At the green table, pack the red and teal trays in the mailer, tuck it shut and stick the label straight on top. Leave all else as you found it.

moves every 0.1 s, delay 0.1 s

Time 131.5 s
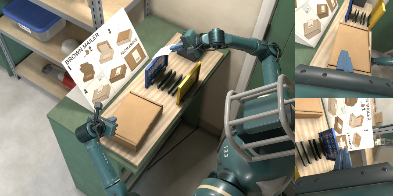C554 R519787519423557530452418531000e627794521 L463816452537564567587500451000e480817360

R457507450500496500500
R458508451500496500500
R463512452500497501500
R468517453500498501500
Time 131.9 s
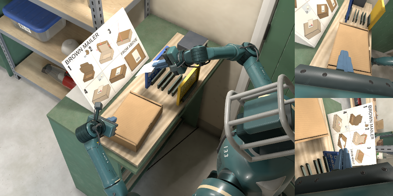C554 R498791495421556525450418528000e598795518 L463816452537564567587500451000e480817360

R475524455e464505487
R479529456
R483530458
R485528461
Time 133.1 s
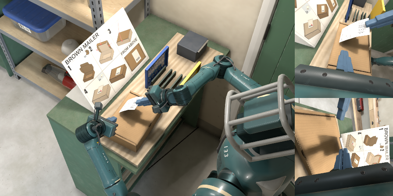C554 R485809466421556525450418528000e576801508 L463816452537564567587500451000e481816360

R504515498500499500500 L509505517
R508522496 L514507525
R511526494501500501500 L517509531
R512528494 L519511534
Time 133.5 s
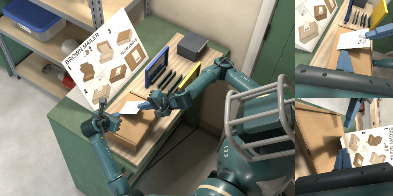C554 R488816465421556524450418527000e578804508 L467819460537564567587500451000e481817364

R510526495501500501500 L519513535e509506525
R506522497 L516517529
R503516498500500501500 L511521520
R501509499 L505519510
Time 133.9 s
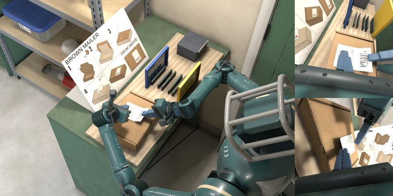C554 R491827463420554525452417527000e581811508 L475825474537564567587500451000e485819374

R501504500500500500512 L502515503
R501502500 L500508500
R500498500500500499510
R502497499 L500509499
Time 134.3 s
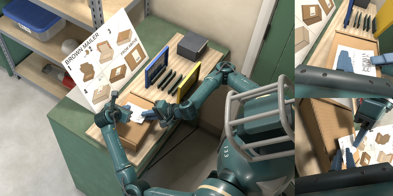C554 R491827463419553525453416526015e581812508 L476828475537563568587501451000e486822375

R506495497
R513492494499499498500
R517490494498498497500 L499509499
R515492502498494496500
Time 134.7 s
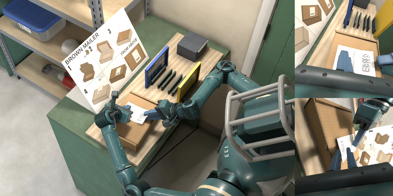C554 R495825461420555524451417527016e582811509 L476828475537563568587501451000e486822375

R511495511498489496500
R507500520498487496500
R503504523498488497500
R498510521499492499500
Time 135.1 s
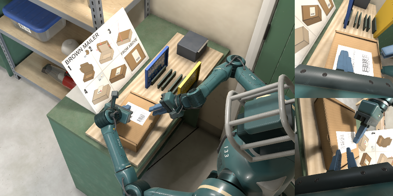C554 R500823467421560510443421520016e592808514 L476828475537563568587501451000e486822375

R496515516
R496516509
R498514503 L500509498
R499511501 L507509495
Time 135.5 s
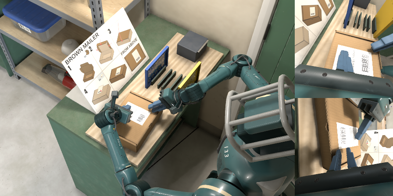C554 R499828472420560506442420517015e600809517 L476828475537563568587501451000e486822375

R499510501 L514509491
L521509487
L526509485
L528508484
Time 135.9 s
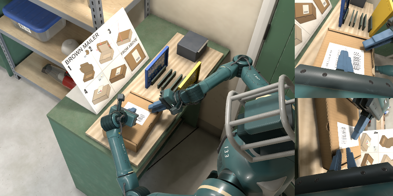C554 R499828472419559506443420517015e600810517 L483829471537563568587501452000e486825370

L527508484
L524508486
L519508489
L510507494
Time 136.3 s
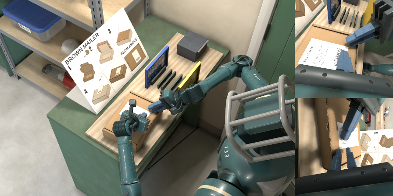C554 R499828472419559506443420517015e600810517 L494829465537563568588501452000e487830362

L503507498
Le503504502
hold
hold
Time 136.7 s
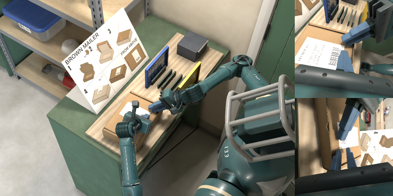C554 R499828472419559506443420517015e600810517 L496829464537563568587501452000e488831361

R499501501 L499499500
R499492501499500497505 L498491499498500500512
R501479502 L495478494500500499500
R505467501500500500513 L491469485501500499523
